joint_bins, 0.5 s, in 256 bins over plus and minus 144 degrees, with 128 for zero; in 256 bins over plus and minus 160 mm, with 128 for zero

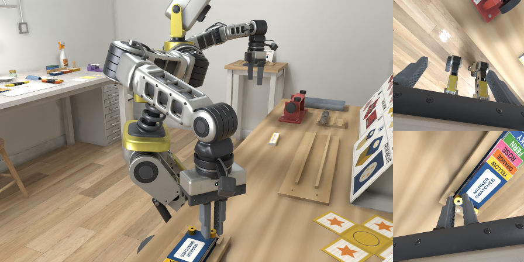R joints 73 132 -94 81 -76 75 -159, 21 -694 51, 0 0 -100, -96 -27 0, 15. L joints 105 44 -87 115 -75 98 -108, 375 150 167, 0 0 -100, 0 -100 0, 110. Torso joints 321. Base. Camera -98 -1232 435, 15 93 -33, 99 -16 1

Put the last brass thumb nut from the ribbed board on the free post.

128 129 127 130 128 127 129 18 128 128 128 128 128 128 128 255 128 128 128 128
